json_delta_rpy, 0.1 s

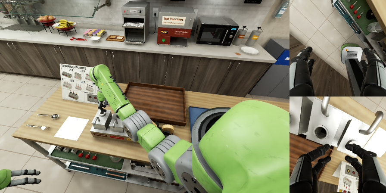R 643 -158 200, 3 1 -100, 32 95 2, 38, tips 19 -27 146, 18 27 146, -18 27 147, -18 -27 146. L 470 319 189, 0 0 -100, 0 -100 0, 126, tips 18 74 147, 18 -74 147, -18 -74 147, -18 74 147. Base. Head -35 45. Camera 101 -44 804, 58 -41 -71, -57 -82 0

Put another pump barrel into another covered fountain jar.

{"right": {"position": {"x": -7.1, "y": -26.5, "z": 0.2}, "rotation": {"roll": -0.4, "pitch": 0.6, "yaw": -2.8}}, "left": {"position": {"x": -0.2, "y": -0.5, "z": 0.2}}}
